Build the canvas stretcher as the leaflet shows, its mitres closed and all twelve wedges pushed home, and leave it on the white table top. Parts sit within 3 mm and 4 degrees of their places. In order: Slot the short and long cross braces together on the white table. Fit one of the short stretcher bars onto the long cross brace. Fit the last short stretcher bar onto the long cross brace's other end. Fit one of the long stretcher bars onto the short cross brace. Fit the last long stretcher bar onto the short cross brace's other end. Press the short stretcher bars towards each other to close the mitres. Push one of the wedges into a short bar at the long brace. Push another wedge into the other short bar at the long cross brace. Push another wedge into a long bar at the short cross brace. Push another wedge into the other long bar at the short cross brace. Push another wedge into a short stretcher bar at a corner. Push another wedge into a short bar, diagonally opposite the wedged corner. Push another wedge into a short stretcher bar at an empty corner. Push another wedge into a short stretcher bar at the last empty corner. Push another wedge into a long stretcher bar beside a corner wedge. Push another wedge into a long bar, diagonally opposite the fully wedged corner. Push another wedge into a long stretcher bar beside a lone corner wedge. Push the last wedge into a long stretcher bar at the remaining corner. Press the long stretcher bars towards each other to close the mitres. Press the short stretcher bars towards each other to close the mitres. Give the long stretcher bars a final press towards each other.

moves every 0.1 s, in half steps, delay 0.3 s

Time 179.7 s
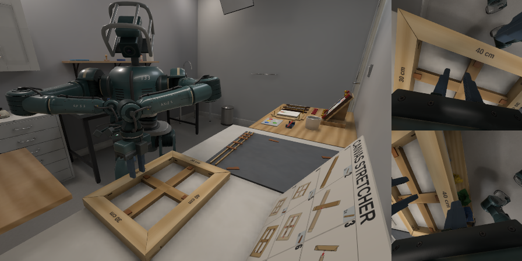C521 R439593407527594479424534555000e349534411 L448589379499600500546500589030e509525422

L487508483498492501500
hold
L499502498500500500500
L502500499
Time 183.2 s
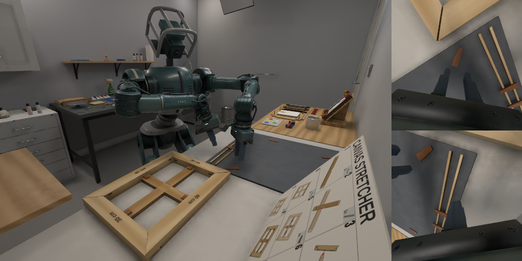C521 R523593445534594496407534509000e444533403 L544592415500600499484501599030e568527486

L499500496
L498506494500502500500
L498512494
L499524496
R500498500 L499530496
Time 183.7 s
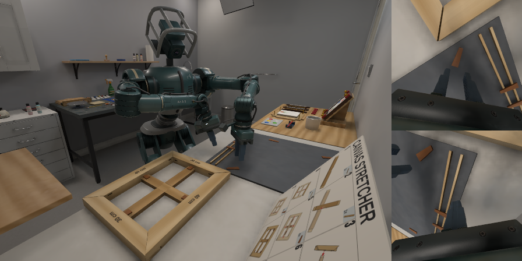C521 R523593445534594496407534509000e444533403 L544592414500600499484501599030e568527485

L499530498
L500522500
L500512500
L500504500
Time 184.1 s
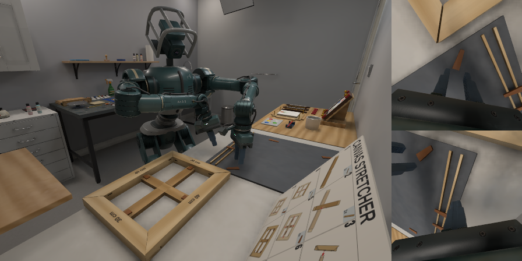C521 R523593445534594496407534509000e444533403 L543597414499600499485501599030e567530485

hold
hold
hold
hold
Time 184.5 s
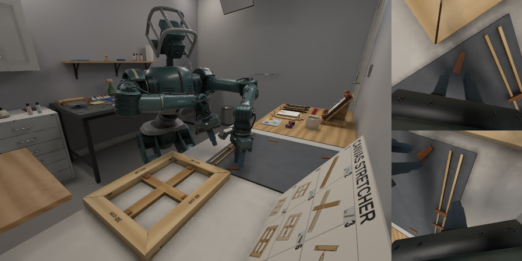C521 R523593445534594496407534509000e444533403 L543599414500600499485501599030e567531485

R498502501 L498500501
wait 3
L501506497500508500500
L501514497500514500500
L501520497500512500500
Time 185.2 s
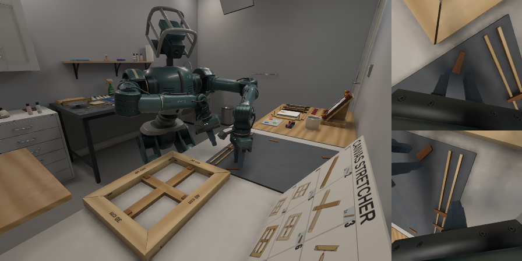C521 R522593445534594496407534509000e444533403 L543599414500600499485501599030e567531485

L502522499500508500500
L500516500
L500508500
L500504500
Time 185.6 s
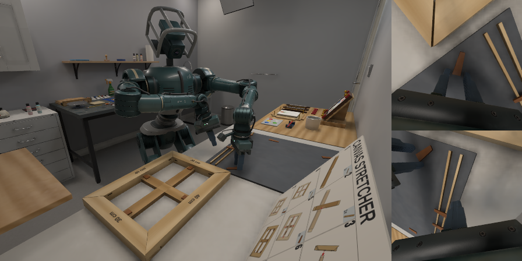C521 R522593445534594496407534509000e444533403 L543603413499600499493501600030e566533484

L500504500500500500470
hold
hold
hold
hold
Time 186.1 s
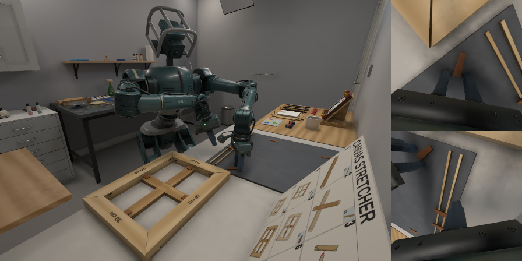C521 R522593445534594496407534509000e444533403 L543603413500600499493501600024e566534484

hold
L500492500
L500478500
L501458504
L505446513e514462514
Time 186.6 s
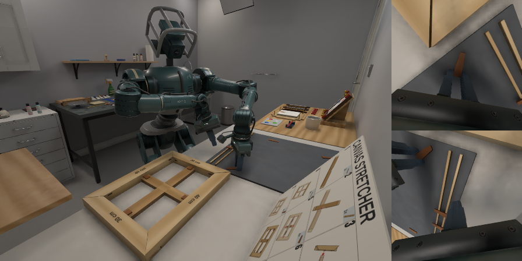C521 R522593445534594496407534509000e444533403 L543603413500600499493501600018e566534484

L514450537
L524464562
R505496502 L534476583
R511496506500500500530 L539486596
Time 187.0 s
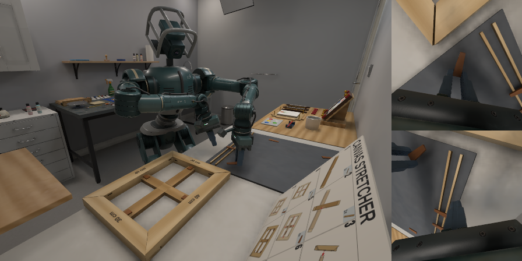C521 R523593445534594496407534509000e444534403 L544595415500600499493501600018e570527488

R526492518498498501500 L540492605
R541488529497492503500 L540492605e555490599
R548490535493478509500 L541492606e545484601
R543494533490464514500 L543492606
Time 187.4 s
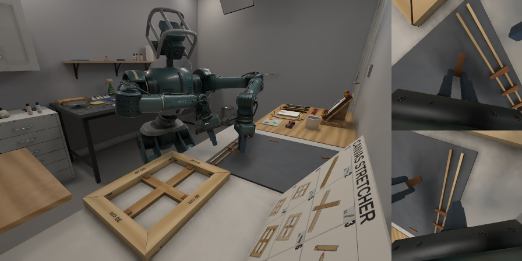C521 R524592446534594496407534509006e447533404 L551590433500600499493501600018e583524505

R532502526488450520500 L543492606
R523504521487440522500 L542490604
R518508519488436524500e551488532 L544494603
R517510517490436523500 L546498604
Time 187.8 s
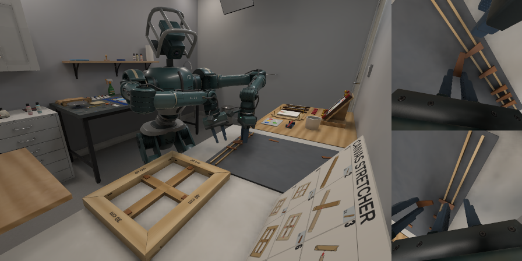C521 R533591453527596497404527489030e460531410 L559589455500600499493501600018e591523527

R519510516493436522500 L549500601
R517512517496438523500 L551502600
R514516514498446518500 L553500600
R511522511499458513500 L553500600
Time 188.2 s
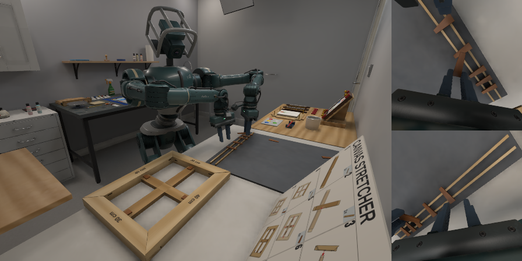C521 R537592457512599498416509446030e470529417 L569587477500600499493501600018e592524551

R506526504499476509500 L555502599501500502500
R503522503500490504500 L553502600
R501514502 L552502596
R500506500 L546502587
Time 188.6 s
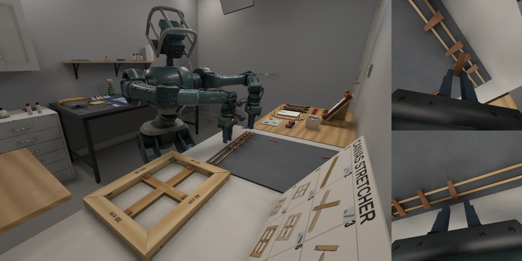C521 R540596459500600499439499421030e476532422 L580587497500600499493501600018e586529576

L536502567
L523502545e473516530
L512500521
hold
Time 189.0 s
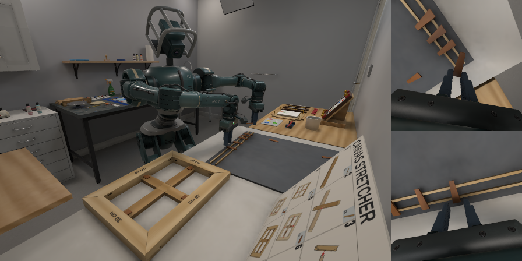C521 R540599460499600499441498419030e476533422 L590588516499600499493501600018e576533592

hold
hold
R502506499
R502512499
